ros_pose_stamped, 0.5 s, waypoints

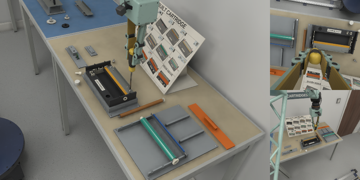R 670 -500 227, 0 0 -100, -1 100 0, 30. Base. Camera 197 -1220 818, 43 62 -66, 86 -50 8
pose: {position: {x: 0.6697, y: -0.4999, z: 0.2273}, orientation: {x: 0.006, y: -1.000, z: 0.000, w: 0.001}}
gripper: {position: 0.0304}
base: {forward: 0.0000, left: 0.0000, turn_left: 0.000}

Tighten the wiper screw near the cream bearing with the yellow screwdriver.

pose: {position: {x: 0.6712, y: -0.5003, z: 0.2284}, orientation: {x: 0.398, y: -0.917, z: 0.000, w: 0.001}}
gripper: {position: 0.0213}
base: {forward: 0.0000, left: 0.0001, turn_left: 0.000}
